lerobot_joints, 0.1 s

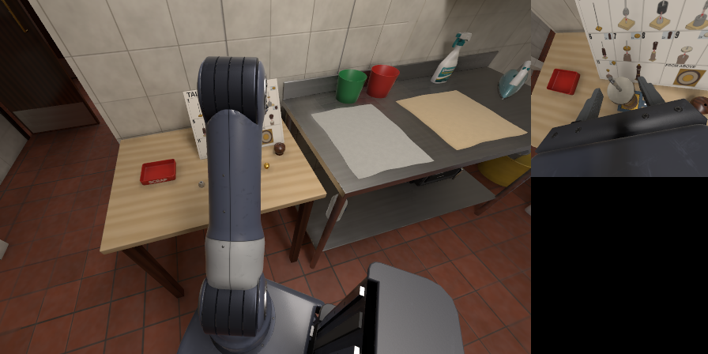R joints 72 41 79 53 37 100, 350 -548 220, 61 -35 -71, -50 -87 0, 66. Torso joints 522. Camera -32 78 745, 23 -62 -75, -93 -35 0
{"j1.pos": 72.0, "j2.pos": 41.0, "j3.pos": 78.6, "j4.pos": 53.1, "j5.pos": 36.5, "j6.pos": 100.3, "grip.pos": 60, "t1.pos": 521.7}

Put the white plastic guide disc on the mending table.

{"j1.pos": 71.6, "j2.pos": 41.5, "j3.pos": 78.2, "j4.pos": 53.3, "j5.pos": 36.1, "j6.pos": 100.4, "grip.pos": 60, "t1.pos": 521.7}
